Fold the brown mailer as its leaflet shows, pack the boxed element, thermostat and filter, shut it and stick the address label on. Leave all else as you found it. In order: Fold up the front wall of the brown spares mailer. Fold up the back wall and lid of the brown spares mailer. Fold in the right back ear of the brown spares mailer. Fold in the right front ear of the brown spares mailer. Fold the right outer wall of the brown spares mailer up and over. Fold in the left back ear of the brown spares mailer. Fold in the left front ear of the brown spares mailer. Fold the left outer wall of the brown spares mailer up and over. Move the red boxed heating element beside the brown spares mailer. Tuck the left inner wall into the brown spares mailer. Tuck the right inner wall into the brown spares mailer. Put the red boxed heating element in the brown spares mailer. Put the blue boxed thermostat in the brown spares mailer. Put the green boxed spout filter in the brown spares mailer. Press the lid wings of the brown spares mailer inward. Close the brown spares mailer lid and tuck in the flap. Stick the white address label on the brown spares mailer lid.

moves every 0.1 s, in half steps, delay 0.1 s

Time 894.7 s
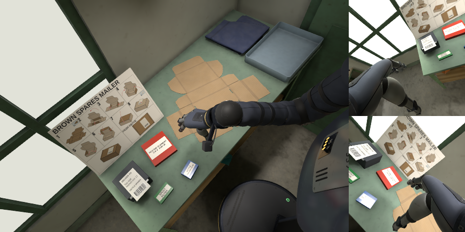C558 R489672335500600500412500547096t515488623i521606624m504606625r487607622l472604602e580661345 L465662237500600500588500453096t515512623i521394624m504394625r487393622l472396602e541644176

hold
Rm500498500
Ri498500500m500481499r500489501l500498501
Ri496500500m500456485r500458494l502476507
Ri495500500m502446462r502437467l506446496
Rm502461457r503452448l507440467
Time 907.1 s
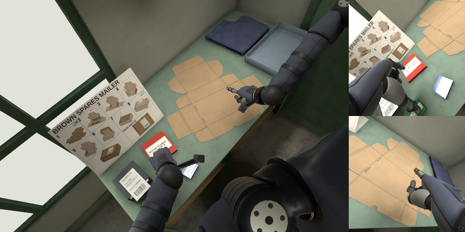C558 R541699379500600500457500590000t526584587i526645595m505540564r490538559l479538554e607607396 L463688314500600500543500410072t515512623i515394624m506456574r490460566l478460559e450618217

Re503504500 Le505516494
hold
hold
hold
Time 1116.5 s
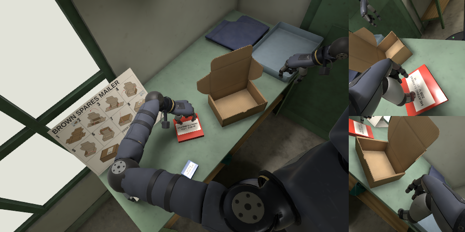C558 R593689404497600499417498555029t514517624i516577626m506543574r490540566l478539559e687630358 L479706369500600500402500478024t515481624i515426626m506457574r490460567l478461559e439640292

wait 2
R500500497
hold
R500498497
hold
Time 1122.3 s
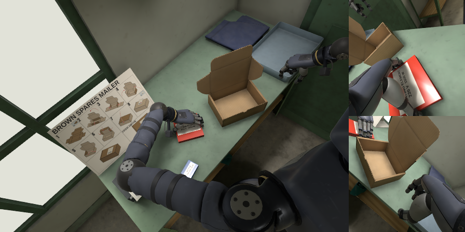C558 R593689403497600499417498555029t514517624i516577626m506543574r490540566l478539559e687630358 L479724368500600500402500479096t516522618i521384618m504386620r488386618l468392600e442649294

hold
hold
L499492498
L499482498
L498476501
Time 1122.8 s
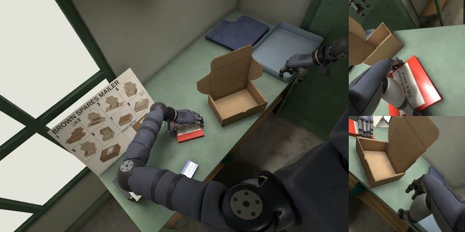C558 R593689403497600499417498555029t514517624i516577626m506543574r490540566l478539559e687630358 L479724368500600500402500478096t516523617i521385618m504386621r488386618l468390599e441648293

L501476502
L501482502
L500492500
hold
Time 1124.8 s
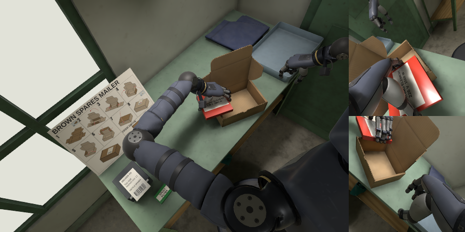C558 R593689403497600499417498555029t514517624i516577626m506543574r490540566l478539559e688631358 L516698385500600500405500470096t516523617i521385618m504386621r487386618l468390599e451636315

L571498531e539494548
R502502499499500498500 L571500531500496500500
L571500534500494500500
L567508532
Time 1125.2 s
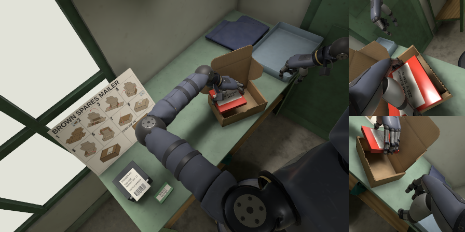C558 R593689403498600499417499555029t514517624i516577626m506543574r490540566l478539559e687631358 L531698392500600499406500466096t516523617i521385618m504386621r487386618l468390599e460635325

R499500498 L558516526503496500500
L534512515
hold
L499500498
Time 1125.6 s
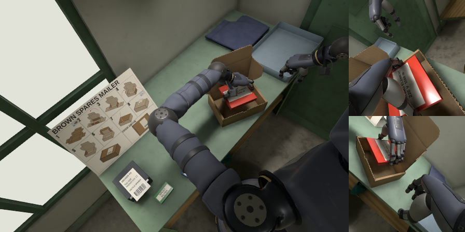C558 R594689403498600499417499555029t514517624i516577626m506543574r490540566l478539559e687631358 L539701396500600500406500465096t516523617i521385618m504386621r487386618l468390599e466637330

hold
L500504500
L500524500e503508500
L499544498e507520502
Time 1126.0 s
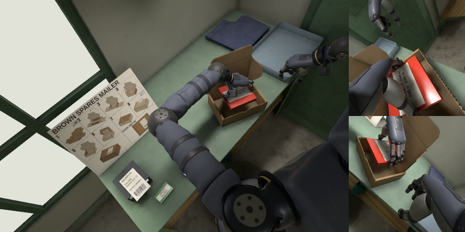C558 R593689403498600499417499555029t514517624i516577626m506543574r490540566l478539559e687631358 L539702396500600500406500465096t516523617i521385618m504386621r487386618l468390599e466637330

L499556498e508530501
L500558497e508532501
L500558500
L500554500
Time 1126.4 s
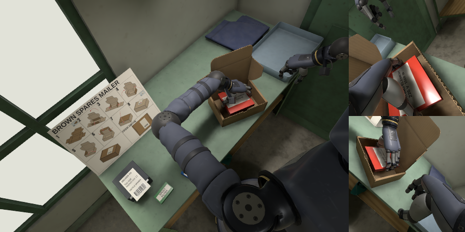C558 R593689403498600499417499555029t514517624i516577626m506543574r490540566l478539559e687631358 L539716395500600500406500465096t516523617i521385618m504386621r487386618l468390599e468645330

L500538500
L502524499
L500516500
L500514500
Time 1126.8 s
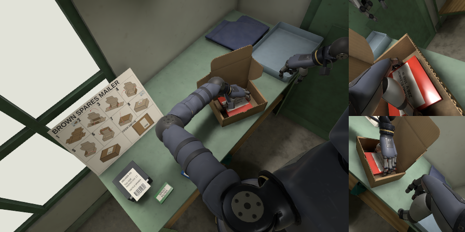C558 R593689403498600499417499555029t514517624i516577626m506543574r490540566l478539559e687631358 L539722395500600500406500465096t516523617i521385618m504386621r487386618l468390599e470649330

L500508500
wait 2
L499500498t499491503i500505502m500505501r500504501l499498498
Lt500497501i500502501m500502500r500501500l500499500
Lt499501500i500499500m500499500r500499500
L502500499t502503499i500498499m500498499r500498499l500498498
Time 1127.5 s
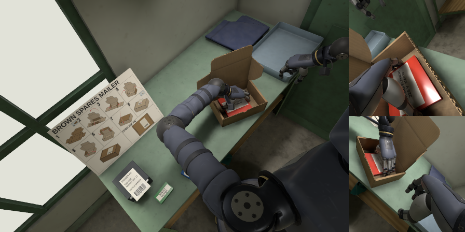C558 R593689403498600499417499555029t514517624i516577626m506543574r490540566l478539559e687631358 L539724395500600500406500465096t516523617i521384618m504386620r487386617l467390599e470650330

Lt501504498i500498498m500497498r500497498l500496497
Lt500504497i500497497m500496497r500496497l500496496
L500500500t500505496i500495496m500494495r500492494l501491491
Lt497503497m500495496r500494495l503495495
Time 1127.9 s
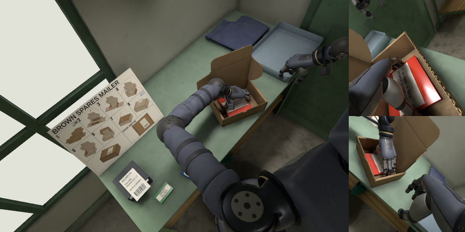C558 R593689403498600499417499555029t514517624i516577626m506543574r490540566l478539559e687631358 L539724395500600500406500465096t517528615i521381616m504382618r487382615l467386595e470650330

Lt499501499
Ll501497497
L500492500t500499500
L500456500
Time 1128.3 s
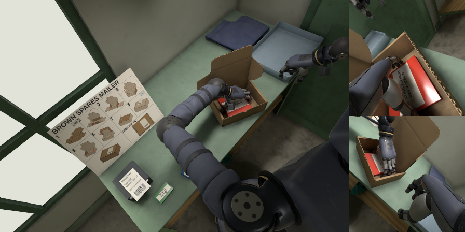C558 R593689403498600499417499555029t514517624i516577626m506543574r490540566l478539559e687631358 L539724395500600500406500465096t515530613i521377613m504377614r487376610l470382591e470650330

L500418500l501500500e484446502
L498398497e480434500
L491400492e478440494
L469424473497494500500e461452475
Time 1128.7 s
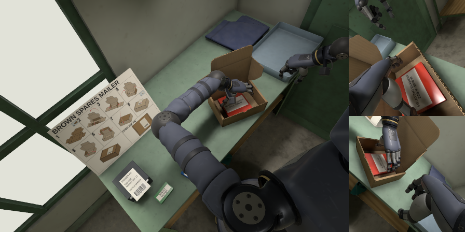C558 R593689403498600499417499555029t514517624i516577626m506543574r490540566l478539559e687630358 L539709395500600501406500465096t515530612i521377613m504377614r487376610l471380590e467641330

L445450454499490498500e441462452
L428474439500488500500e429472433
L422488434500486500500e430478425
Re500502500 L422496431497484500500e436486416
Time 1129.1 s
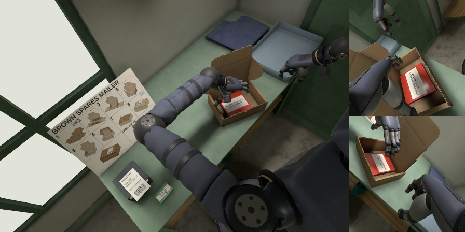C558 R593690403498600499417499555029t514517624i516577626m506543574r490540566l478539559e687631358 L527697385500600501409500458096t515530612i521377613m504377614r487376610l471380590e451631316

L424494433497486500500e442486414
L424496433500486500500
L421500432500486500500
L421496432497486500500
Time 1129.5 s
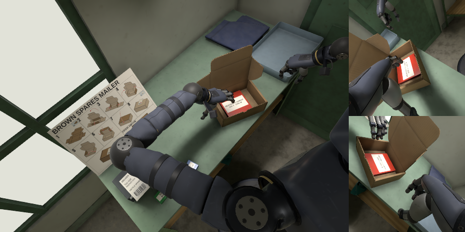C558 R593689403498600499417499555029t514517624i516577626m506543574r490540566l478539559e687631358 L510696370500600501415501448096t515530612i521377613m504377614r487376610l471380590e440629296

L422496431497486500500e468494399
L430498425498482501500e476492393
L441500419498478501500e481496386
L452502411500474500500e492500380
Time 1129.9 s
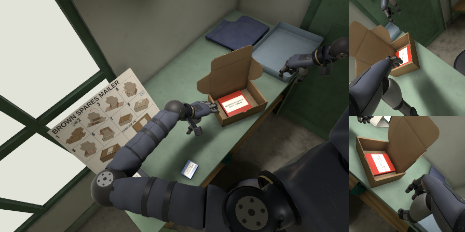C558 R593689403498600499417499555029t514517624i516577626m506543574r490540566l478539559e687630358 L496695357500600500421500439096t515530612i521377613m504377614r487376610l471380590e435628278

L463504405500470500500
L469506403500468500500
L471508402498468501500
L471510402497468500500
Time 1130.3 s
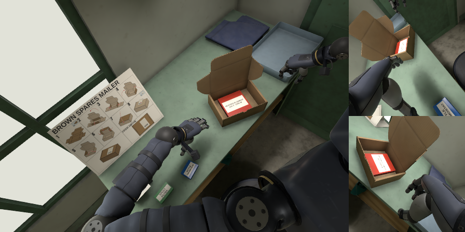C558 R593689403498600499417499555029t514517624i516577626m506543574r490540566l478539559e687630358 L486696334500600501438501422096t515530612i521377613m504377614r487376610l471380590e437629243

L473520408497470500500
L479550433498480501500
L489574463500490500500
L495556486
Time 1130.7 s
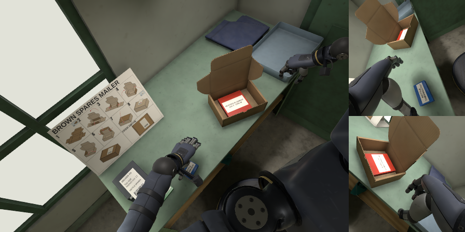C558 R593689403497600499417499555029t514517624i516577626m506543574r490540566l478539559e687630358 L481704317500600501453500412096t515530612i521377613m504377614r487376610l471380590e443630226

L498520497498498501500
hold
L502498499500500500500
hold
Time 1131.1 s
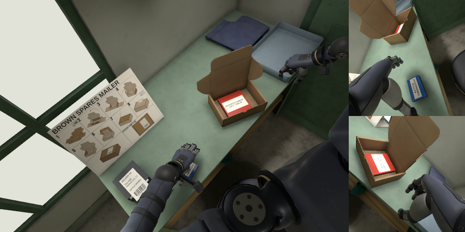C558 R593689403498600499417499555029t514517624i516577626m506543574r490540566l478539559e687630358 L481709316500600500455500411096t515530612i521377613m504377614r487376610l471380590e443630227

hold
hold
hold
L500514500500504500500t500494504i500508506m500508506r500508506l501508507
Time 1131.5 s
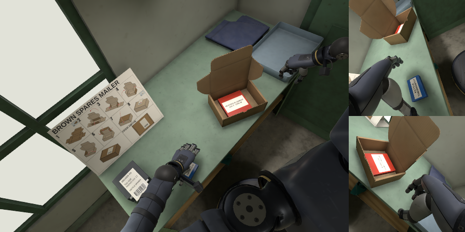C558 R593689403498600499417499555029t514517624i516577626m506543574r490540566l478539559e687630358 L480709317500600500454500411096t515530612i521377613m504377614r487376610l471380590e443630227

L500528503500506500500t500489507i500512508m500511508r500512508l501512510
L500534503500508500500i500513508m500512508r500512508l500511509
L500532503500508500500t500494504i500512507m500512506r500512506l500508506
L500532500500506500500t500496502i501504503m500505503r500505503
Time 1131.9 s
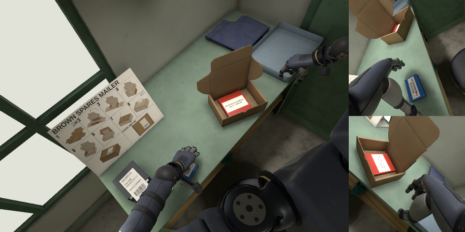C558 R593689403498600499417499555029t514517624i516577626m506543574r490540566l478539559e687630358 L480714317500600500451500413096t515520618i521388620m504387622r487387618l472391599e441631230

L500532500500504500500t500495502i500505502m500505501r500504502l500503502
L498532501500504500500t500494502i500503501r500502501
L498530501t500496502r500502500
L500518500
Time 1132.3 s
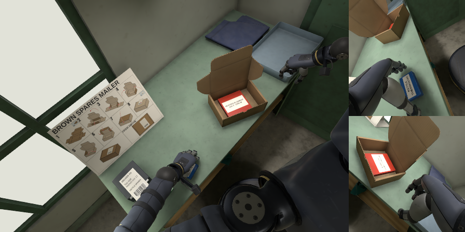C558 R593689403498600499417499555029t514517624i516577626m506543574r490540566l478539559e687630358 L480721317500600500448500415096t515514622i521395624m504395625r487394622l472396603e440632235

Li500498500
Lt501494502i500503501m500502501
Lt501498501i500501501m500500501
Lm500499500
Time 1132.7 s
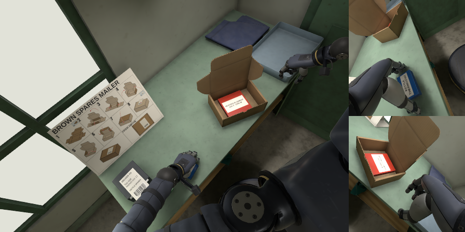C558 R593689403498600499417499555029t514517624i516577626m506543574r490540566l478539559e687630358 L480723317500600500448500415096t515511623i521396625m504396625r487395621l472396603e439632236

hold
hold
L498500501
hold
hold
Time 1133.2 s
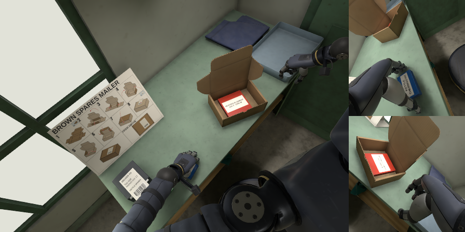C558 R593689403498600499417499555029t514517624i516577626m506543574r490540566l478539559e687630358 L480723317500600500448500415096t515510624i521396625m504395625r487395621l472396603e439632236

hold
Lt500496501i500508501m500505500r500506500l500503502
hold
Lt500494500i500506500m500505500r500505500l501503502
Li500504500m500505500r500506500l501503502
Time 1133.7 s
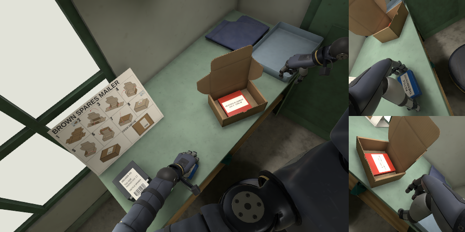C558 R593689403498600499417499555029t514517624i516577626m506543574r490540566l478539559e687630358 L480723317500600500448500415088t516505625i521404626m504400625r487401621l472399604e439632236

Lt499496500i500504500m500505500r500506500l500504502
Lt499495500i500505500m500505500r500506500l500504502
Lt500494500i500504500m500505500r500506500
Li500504500m500505500r500506500l500504502
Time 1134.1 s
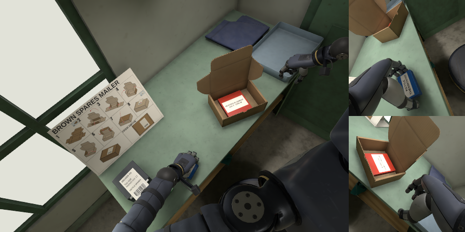C558 R593689403498600499417499555029t514517624i516577626m506543574r490540566l478539559e687630358 L480723317500600500448500415075t515499624i521410625m504407625r488409621l472404607e439632236

Lt500496500i500505500m500505500r500505500l500504502
Lt500495500m500505500r500505500l500504502
Lt500495500i500505500m500505500r500505500l500505501
Lt500501500i500499500m500505500r500500501l500505501
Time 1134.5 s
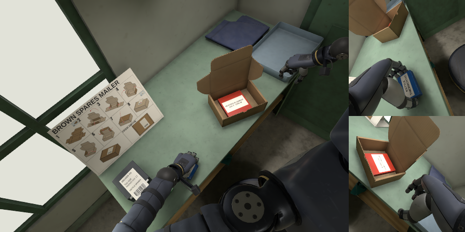C558 R593689403498600499417499555029t514517624i516577626m506543574r490540566l478539559e687630358 L480723317500600500448500415067t515496624i521414625m504413625r487414621l472411609e439633236

Lt500501500m500505500r500499500l500506500
Lt500492500i500503500m500501500r500501500
Lt500483500i500507500m500501500
Lt501478499i500510499m500503499r500502500
Lt500481499m500505499r500503500
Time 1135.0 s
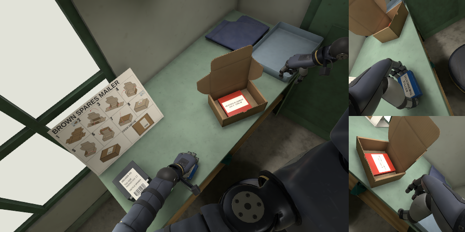C558 R593689403498600499417499555029t514517624i516577626m506543574r490540566l478539559e687630358 L480723317500600500447500415066t515495624i521414625m504414625r487414622l472417609e439633236

Li500511500m500506499l500501500
L500488500
L502468499
L501440502
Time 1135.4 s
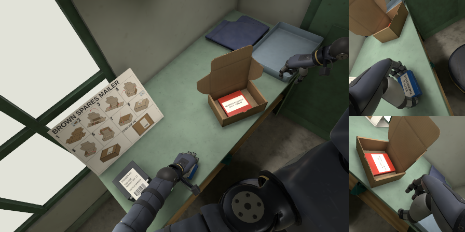C558 R593689403498600499417499555029t514517624i516577626m506543574r490540566l478539559e687630358 L480722317500600500447500415065t516494624i521414625m504414625r487414622l472417609e439632236

L502414506500502500500
L509404521500508500500
L515412543500514500500
L520434570500520500500
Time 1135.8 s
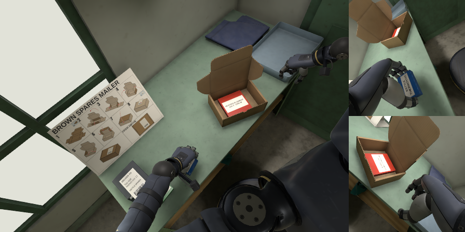C558 R593689403498600499417499555029t514517624i516577626m506543574r490540566l478539559e687630358 L481706319500600500446500416065t516494624i521414626m504414625r487414622l472418609e442630230

Re500502500 L525460589500524500500e464492611
L529480598500528500500e465488635
L532490601500530500500e477488638
L538496599500528500500e491492637
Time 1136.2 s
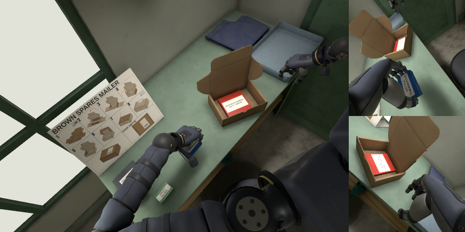C558 R593689403498600499417499555029t514517624i516577626m506543574r490540566l478539559e687631358 L487696339500600500430500429065t516494624i521414626m504414625r487414622l472418609e434628259

L543496596502526499500e504494630
L552498591502524499500
L561500584500520500500
L568502579501516502500
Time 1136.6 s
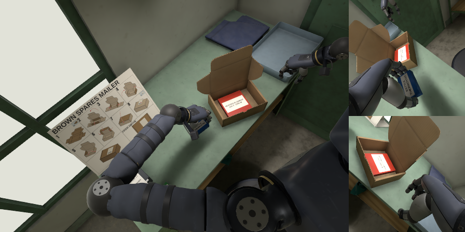C558 R593689403498600499417499555029t514517624i516577626m506543574r490540566l478539559e687631358 L497695360500600499417500444065t516494624i521414626m504414625r487414622l472418609e437628286

L573502576503514500500e537504605
L575502576502514499500e543504600
L574502574502514499500e552504598
L574502574502514499500e557510592
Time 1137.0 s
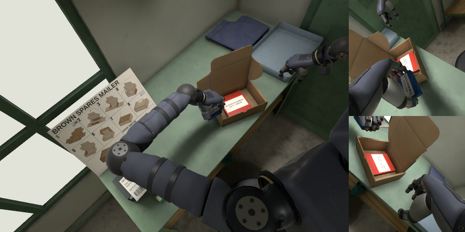C558 R593689403498600499417499556029t514517624i516577626m506543574r490540566l478539559e687631358 L511695374500600499412500452065t516494624i521414626m504414625r487414622l472418609e443629303

Re501498502 L574500574503512500500
L572508571501512502500
L567520565500512500500
L548526546502508499500
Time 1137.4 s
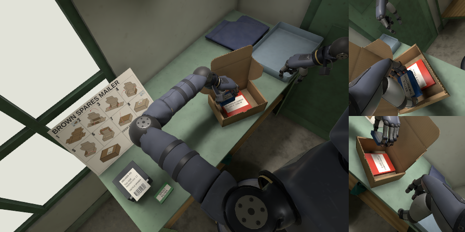C558 R593689403498600499417499555029t514517624i516577626m506543574r490540566l478539559e687630358 L527696390500600500408500461065t516494624i521414626m504414625r487414622l472418609e457631322

L523512523503504500500
hold
hold
hold
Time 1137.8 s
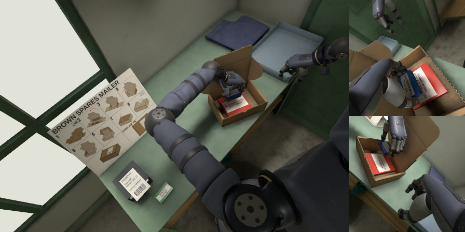C558 R593689403498600499417499555029t514517624i516577626m506543574r490540566l478539559e687630358 L533700397500600500406500465065t516494624i521414626m504414625r487414622l472418609e464635329

hold
L498528501
L500554500t499482499
L500566500
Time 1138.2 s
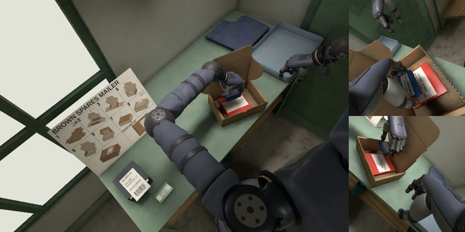C558 R593689403498600499417499555029t514517624i516577626m506543574r490540566l478539559e687630358 L533701397500600500406500465065t516494624i521414626m504414625r487414622l472418609e464636329

L500560500
L500544500
L502526499e506512501
L500518500e504504502
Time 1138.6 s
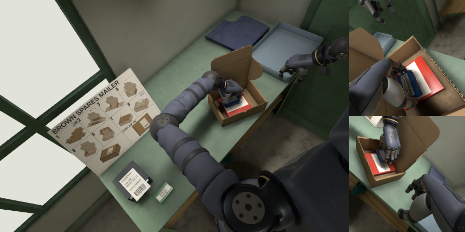C558 R593689403498600499417499555029t514517624i516577626m506543574r490540566l478539559e687630358 L533714397500600500406500465065t515494624i521414626m504414625r487414622l472418609e466644329

L499516498
hold
L500502500
hold
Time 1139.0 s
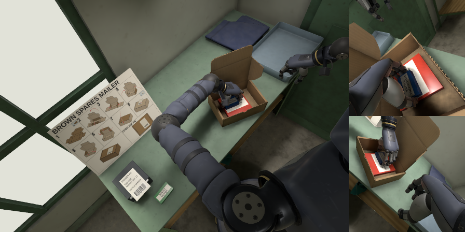C558 R593689403498600499417499555029t514517624i516577626m506543574r490540566l478539559e687630358 L533717397500600500406500465065t515494624i521414626m504414625r487414622l472418609e467645329

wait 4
L502500499
hold
hold
hold
Lt500491500i500505500m500503500r500501500
Lt501500500i500501500m500501500r500501500
Lt500501500i500498500m500498500r500498500l500498500
Lt500502500i500497500m500497500r500497500l500497500
Lt500503500i500496500m500496500r500495500l500497500
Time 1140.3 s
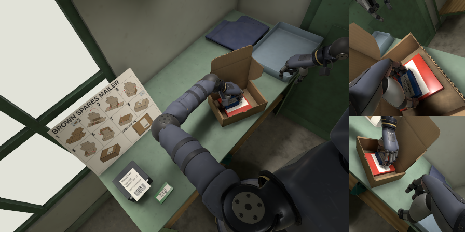C558 R593689403498600499417499555029t514517624i516577626m506543574r490540566l478539559e687630358 L533717397500600500406500465068t515496624i521413626m504413625r487414622l472417609e467645329

Lt500507500i500492500m500492500r500491500l501493499
Lt500508500i500490500m500490500r500489500l500488497
Ll500490497
Ll500494497
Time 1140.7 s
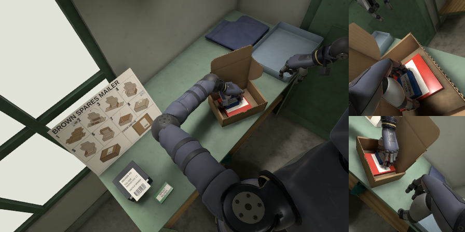C558 R593689403498600499417499555029t514517624i516577626m506543574r490540566l478539559e687630358 L533717397500600500406500465087t515504624i521402626m504403625r487402622l472405607e467645329

Ll500497499
L500476500
L500434500
L491408492500498500500e476446491
